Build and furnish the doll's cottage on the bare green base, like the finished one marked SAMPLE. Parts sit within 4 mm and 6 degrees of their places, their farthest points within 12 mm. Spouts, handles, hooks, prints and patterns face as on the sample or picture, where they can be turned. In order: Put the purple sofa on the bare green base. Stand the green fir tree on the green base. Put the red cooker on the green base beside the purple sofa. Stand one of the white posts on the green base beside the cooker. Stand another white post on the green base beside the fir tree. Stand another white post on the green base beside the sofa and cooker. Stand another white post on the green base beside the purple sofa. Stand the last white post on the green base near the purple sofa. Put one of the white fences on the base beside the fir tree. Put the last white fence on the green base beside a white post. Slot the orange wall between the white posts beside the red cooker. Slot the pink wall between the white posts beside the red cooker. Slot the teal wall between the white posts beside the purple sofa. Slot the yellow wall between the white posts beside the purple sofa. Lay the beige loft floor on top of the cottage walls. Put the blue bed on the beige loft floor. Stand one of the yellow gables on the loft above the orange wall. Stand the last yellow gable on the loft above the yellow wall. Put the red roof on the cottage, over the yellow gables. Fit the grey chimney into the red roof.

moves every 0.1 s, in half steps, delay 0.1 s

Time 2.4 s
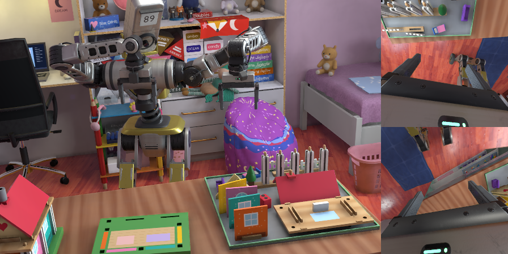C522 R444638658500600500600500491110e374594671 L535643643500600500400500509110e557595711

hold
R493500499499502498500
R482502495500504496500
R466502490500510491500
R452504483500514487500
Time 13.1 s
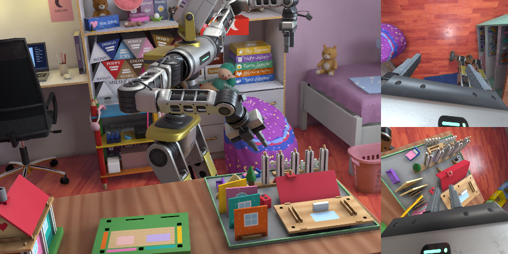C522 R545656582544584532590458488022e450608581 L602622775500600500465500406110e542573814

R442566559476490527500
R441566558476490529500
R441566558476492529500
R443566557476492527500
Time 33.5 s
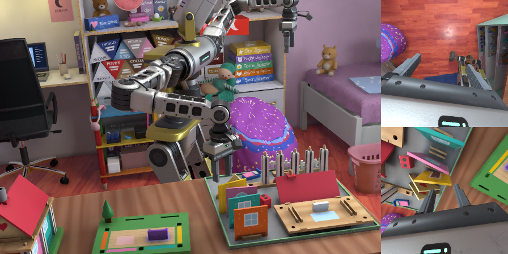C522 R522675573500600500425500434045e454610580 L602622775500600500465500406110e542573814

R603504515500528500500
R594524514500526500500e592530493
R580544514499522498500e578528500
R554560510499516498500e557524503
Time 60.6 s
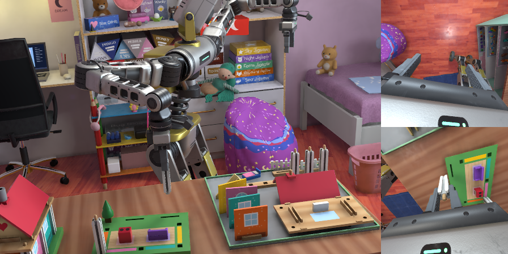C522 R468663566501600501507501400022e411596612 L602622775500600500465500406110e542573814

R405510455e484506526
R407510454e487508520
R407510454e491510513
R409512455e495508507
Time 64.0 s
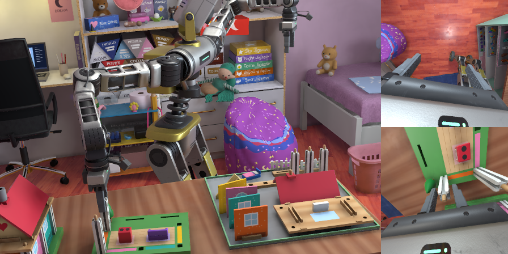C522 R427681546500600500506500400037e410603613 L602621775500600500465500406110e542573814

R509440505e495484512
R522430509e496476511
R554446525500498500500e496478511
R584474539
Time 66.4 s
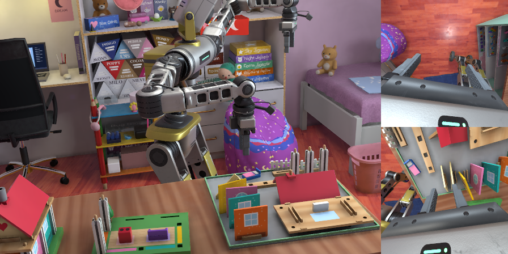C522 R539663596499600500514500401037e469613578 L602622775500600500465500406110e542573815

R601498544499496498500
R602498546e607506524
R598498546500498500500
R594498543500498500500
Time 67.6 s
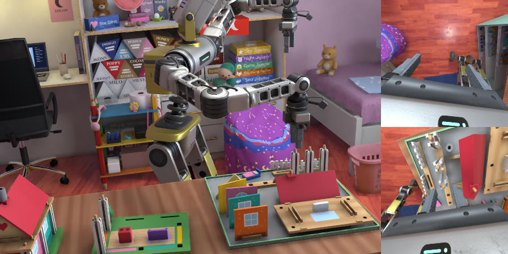C522 R582669615500600500518500402037e514619591 L602622775500600500465500406110e542573814

hold
R496508502500502500500
R494518505500504500500
R495530504
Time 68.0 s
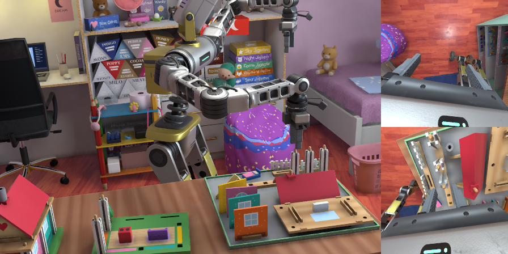C522 R581671616500600500516500401037e514620590 L602622775500600500465500406110e542573814

R498538501
R500542500
R502540499
R500532500
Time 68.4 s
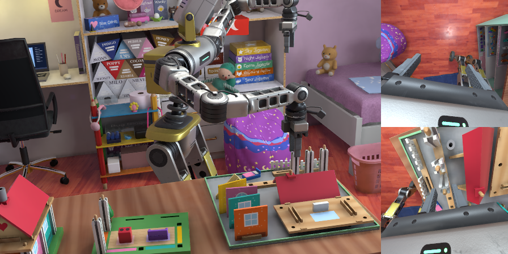C522 R581679616500600500516500401037e513623591 L602622775500600500465500406110e542573814

R500520500
R500510500
hold
hold
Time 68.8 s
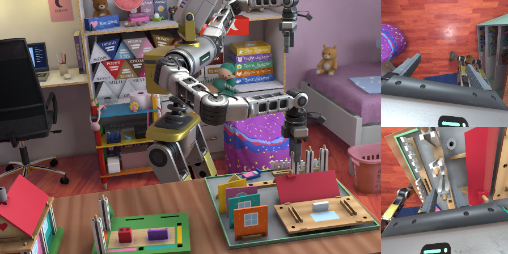C522 R581682616500600500516500401037e513625591 L602622775500600500465500406110e542573814

R500500500500500500463
hold
hold
hold
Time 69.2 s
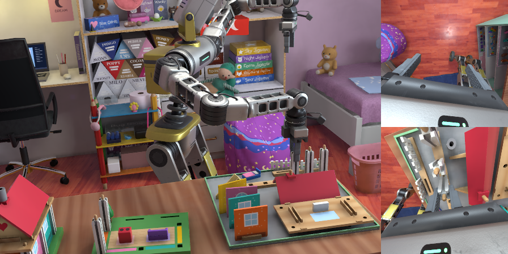C522 R581682616500600500516500401022e513625591 L602622775500600500465500406110e542573814

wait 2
R500482500
R499464498
R489450492
R475444481
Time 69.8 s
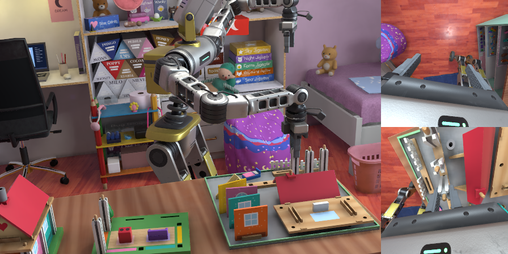C522 R580676615500600500516500401022e512622590 L602622775500600500465500406110e542573814

R454446465500502500500
R435456449
R425464441
R421464438501502502500
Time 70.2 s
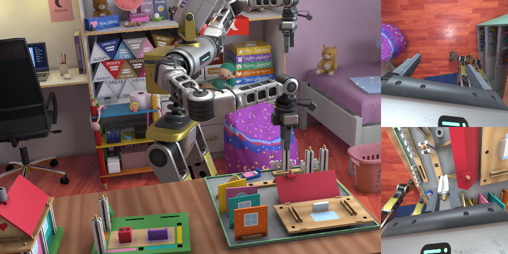C522 R567666605501600500515500401022e499617582 L602622775500600500465500406110e542573814

R419464439
R419466439500502500500
R421466438
R421466438
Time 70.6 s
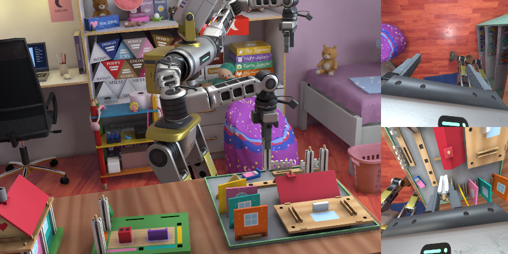C522 R549658592501600500514500401022e479613578 L602622775500600500465500406110e542573814

R418470437499502503500
R418476436
R418486436500502500500
R417494434500502500500
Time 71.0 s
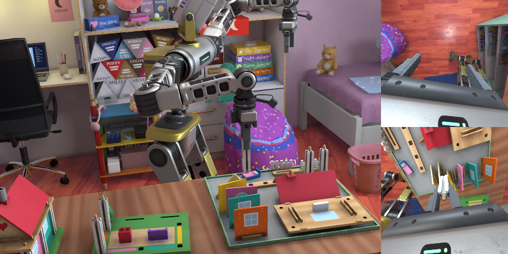C522 R531653578500600500512500401022e460609578 L602622775500600500465500406110e542573814

R415498435500502500500
R415502435
R415506435500502500500
R416512436
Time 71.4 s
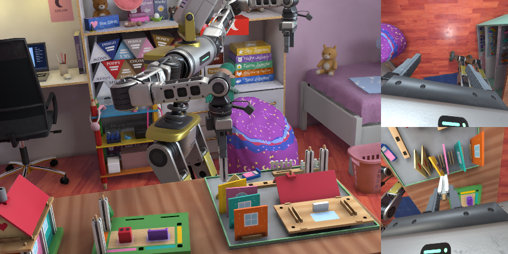C522 R513653564500600500511500401022e444606583 L602622775500600500465500406110e542573814

R418518436498502501500e450490525
R419520435498502501500e456494524
R418522436500502500500e467496518
R418522436500502500500
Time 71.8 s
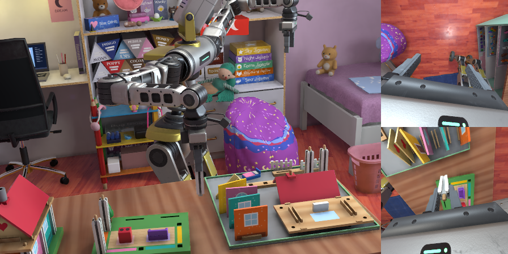C522 R495657550500600500510500400022e434604589 L602621775500600500465500406110e542573814

R418522436
R416522436498502501500
R418522436
R418522437500502500500
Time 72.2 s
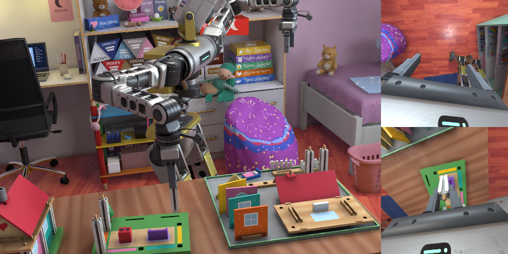C522 R476662536500600500509500400022e430603591 L602622775500600500465500406110e542573815

R421522438501502502500e508508494
R425522443e512512492
R439530452498502501500
R454538465
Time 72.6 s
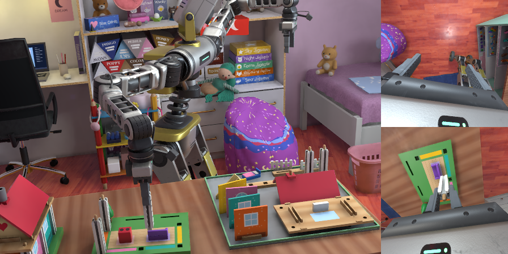C522 R461667525500600501507501400022e432604590 L602622775500600500465500406110e542573814

R473538477
R488532490
R496520497
R500508500
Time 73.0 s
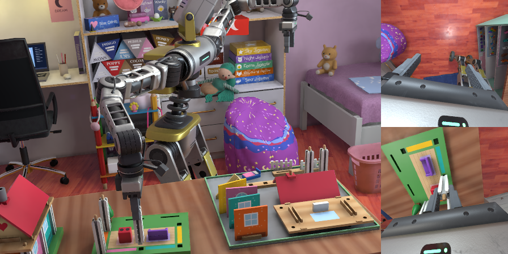C522 R456675521500600500507500400022e435605588 L602622775500600500465500406110e542573814

hold
R500502500
hold
R500500500
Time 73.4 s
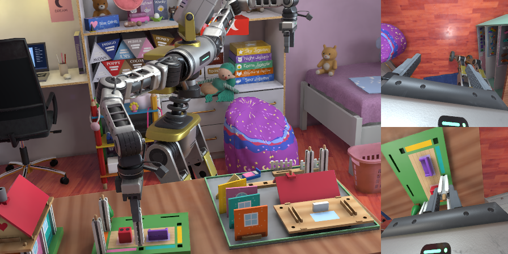C522 R456675520500600500507500400022e435605588 L602622775500600500465500406110e542573814

hold
R501506502
R501514502
R501516502502500499500
R500516500
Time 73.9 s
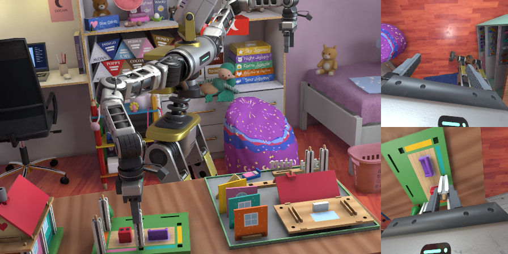C522 R456677521500600500507500400022e435606588 L602622775500600500465500406110e542573814

R500518500
R500518500
R498522501
R500530500
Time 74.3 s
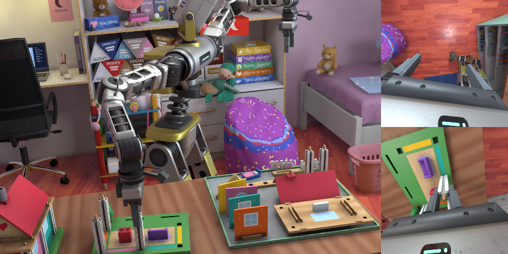C522 R456679521501600500506500400022e436606587 L602622776500600500465500406110e542573814

R500530500
hold
hold
R500528500
R500532500
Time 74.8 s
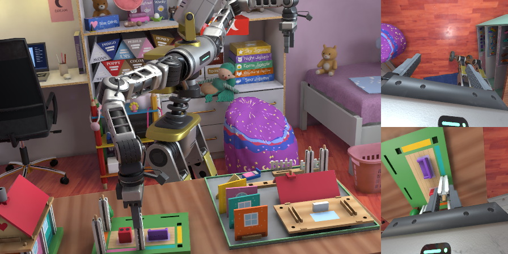C522 R456681521501600500506500400022e437606587 L602622776500600500465500406110e542573814

R500532500
hold
hold
hold
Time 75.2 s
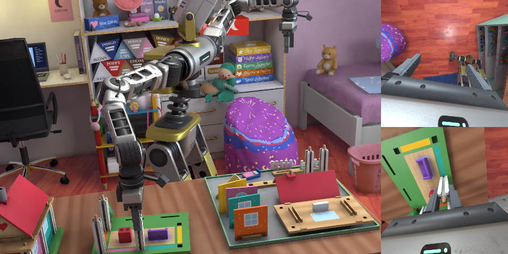C522 R456682521501600500506500400023e437606587 L602622776500600500465500406110e542573814

R500510500
R498502501501500502510
R498500501501500502506
hold
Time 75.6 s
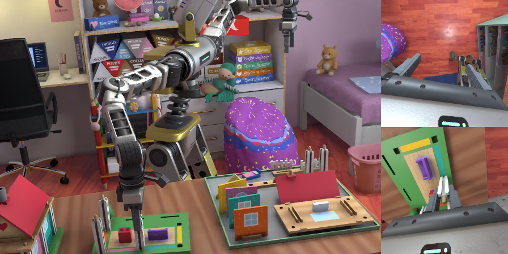C522 R456682521500600500506500400023e437606587 L602622775500600500465500406110e542573814

hold
hold
hold
R502498499
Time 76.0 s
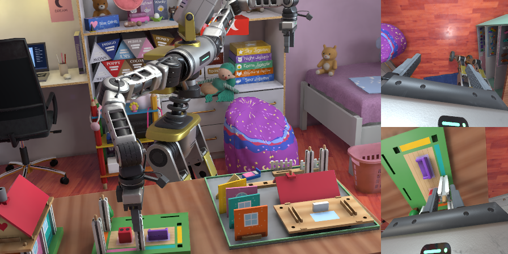C522 R456682521500600500506500400029e437606587 L602621775500600500465500406110e542573814

R502486499
R500472500
R500464500
R500464500
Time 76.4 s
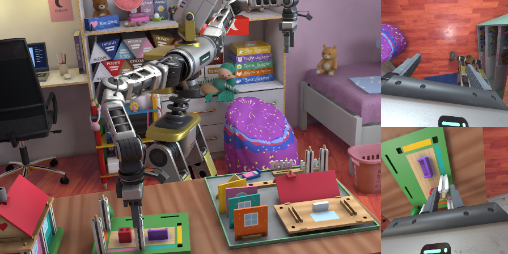C522 R456677521500600500506500400029e436605588 L602621775500600500465500406110e542573814

R501472502
R501482502
hold
hold
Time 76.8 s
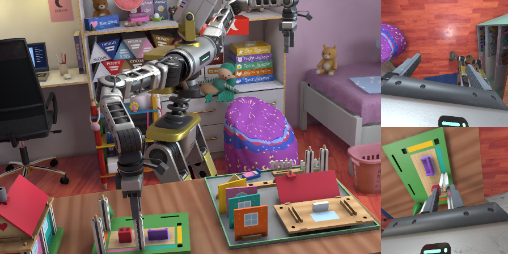C522 R457673521500600500506500400029e435605588 L602622775500600500465500406110e542573814

R499500498500500500471
hold
R500500500
hold
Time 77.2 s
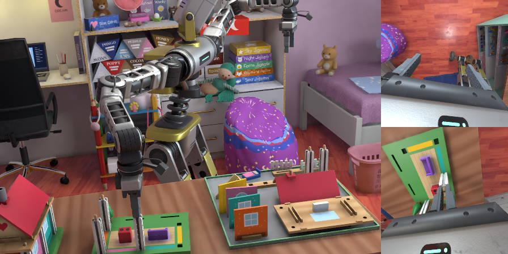C522 R456673521500600500506500400007e435605588 L602622775500600500465500406110e542573814

R500502500
R500510500
R500518500
R500528500
R500534500
R500536500
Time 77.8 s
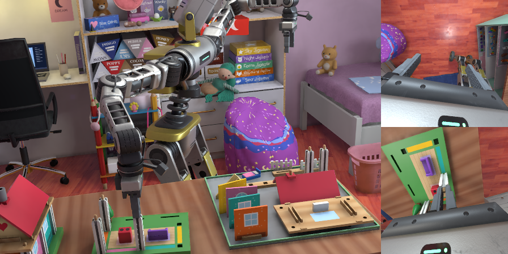C522 R456674521500600500506500400008e435605588 L602622776500600500465500406110e542573814

R502542499
hold
R502542499
hold
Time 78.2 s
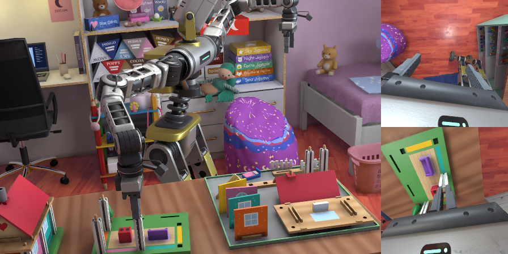C522 R456674521500600499506499400008e435605588 L602622776500600499465499406110e542573814

hold
R502522499e499510498
R502504499503498501514
R502498499
R498494501
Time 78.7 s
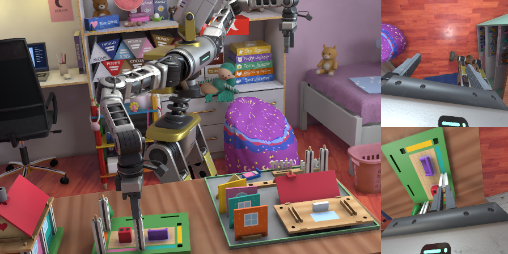C522 R456674521500600500507500400022e434606588 L602622775500600500465500406110e542573814

R482488500
R462488499
R443492497
R431492496
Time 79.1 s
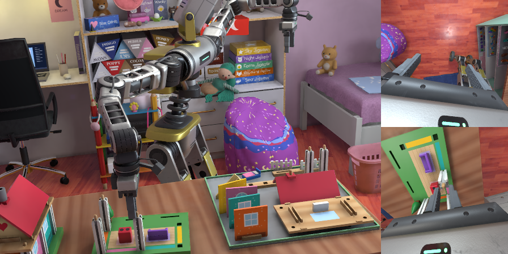C522 R451672521500600500507500400022e432605590 L602621775500600500465500406110e542573814

R427496496
R428502495
R439506494
R454506496
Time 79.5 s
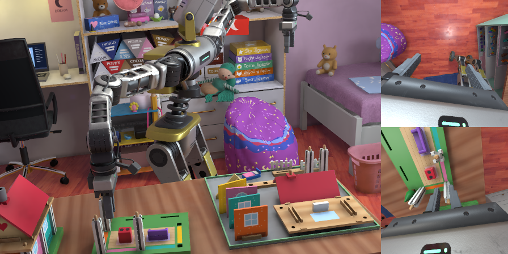C522 R435672520500600500507500400022e431605590 L602621775500600500465500406110e542573814

R470506497
R481504498
R491502500
hold
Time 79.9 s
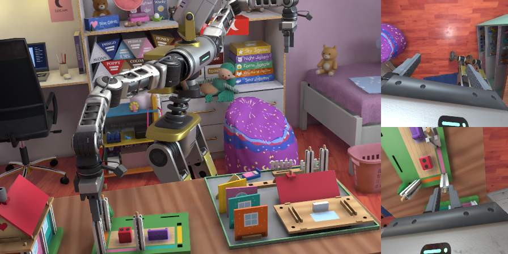C522 R429673519500600500507500400022e431605590 L602621775500600500465500406110e542573814

hold
R502502499500500500478
hold
R500500500
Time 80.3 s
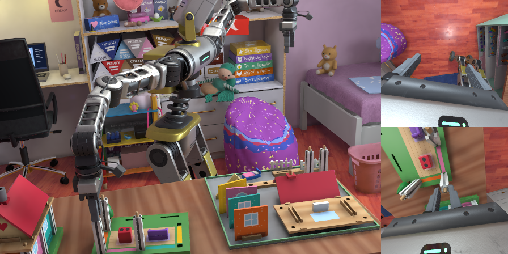C522 R429673519500600500507500400008e431606590 L602622775500600500465500406110e542573814

hold
R500502500
R500510500
R500518500
R500528500
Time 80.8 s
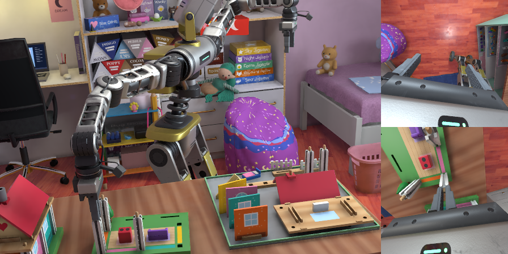C522 R429673519500600499507499400008e432606590 L602622776500600500465500406110e542573814

R500534500
R500534500
R497540499
hold
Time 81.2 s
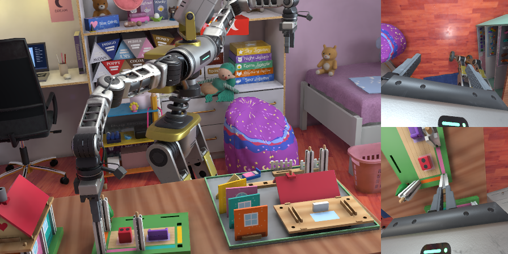C522 R429674519500600499507499400008e433606589 L603622777500600499465499406110e542573815

R497542499
hold
hold
R497522499
R497504499503500501514e490504503
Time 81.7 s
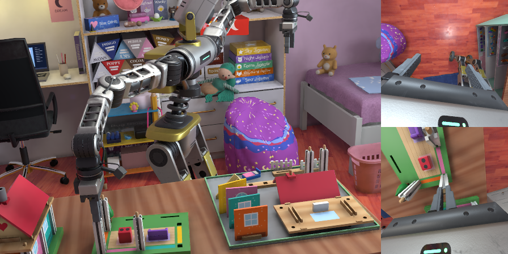C522 R429674519500600499507499400008e432606590 L603622776500600500465500406110e542573815

R497498499
R498492501
R499476503
R504462503502500499515
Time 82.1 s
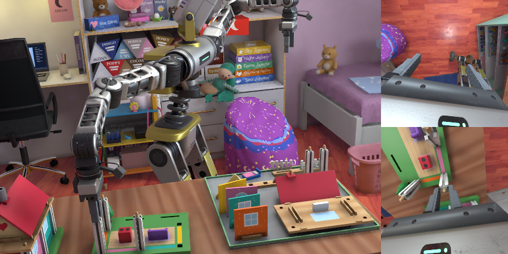C522 R429672519500600500507500400022e431606590 L602621775500600500465500406110e542573814

R519450511
R540446523500498500500
R563464538
R583488551
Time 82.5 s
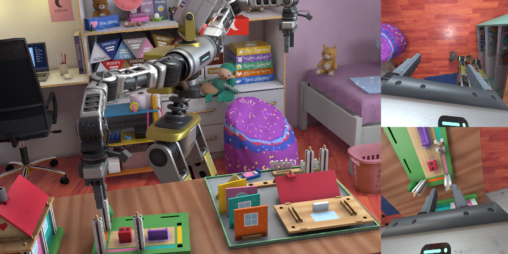C522 R437662524500600500507500400037e426601595 L602621775500600500465500406110e542573814

R592500557500498500500e474492524
R594500556
R594500556502498499500
R594502556502498499500
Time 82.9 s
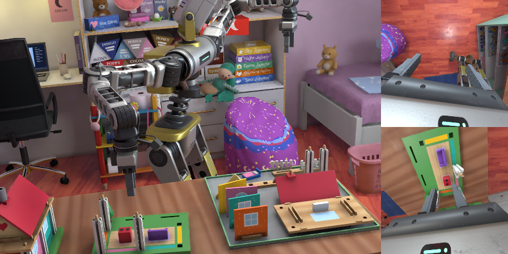C522 R458661536499600500509500400037e422599598 L602621775500600500465500406110e542573814

R594502556
R594502556
R594502556502498499500e518510482
R594500556502496499500e524514477
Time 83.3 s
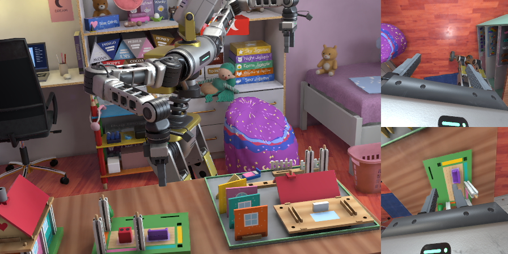C522 R475662547499600500509500400037e424598597 L602621775500600500465500406110e542573814

R593500555e530512474
R592500556500498500500e537512471
R592500557
R594500556499498498500
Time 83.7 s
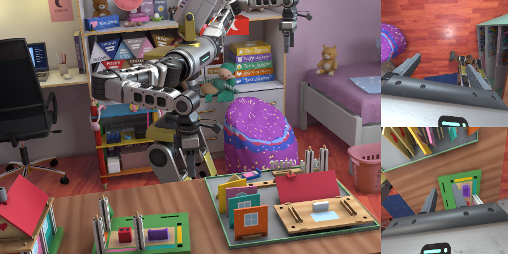C522 R498662561500600500512500401037e433602590 L602622775500600500465500406110e542573814

R593502555
R594500556502498499500
R592500557
R592500556500498500500
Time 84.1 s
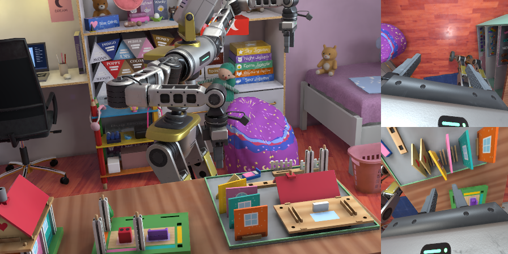C522 R517661572500600500513500401037e443605584 L602621775500600500465500406110e542573814

R592500556500498500500
R593500555500498500500
R594500556e599520488
R594500556499498498500
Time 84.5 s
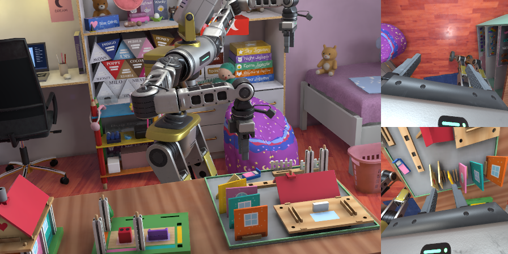C522 R539662585499600500514500401037e468613578 L602621775500600500465500406110e542573814

R592500557499496498500
R592500556
R593500555
R593500555500498500500
